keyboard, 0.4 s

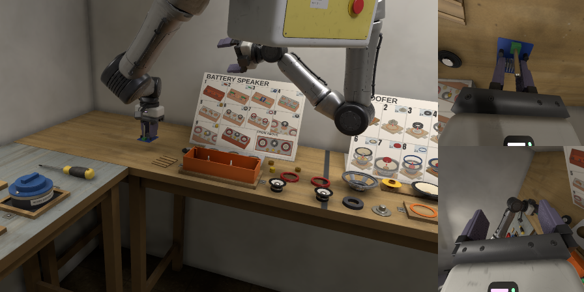R 39 157 1239, -87 21 44, 40 83 39, 94. L -228 453 1224, 0 100 0, -93 -1 37, 23. Base. Camera 519, 3 37 93, 100 -7 0

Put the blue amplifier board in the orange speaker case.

L> d91 r21 s57 q1 x8
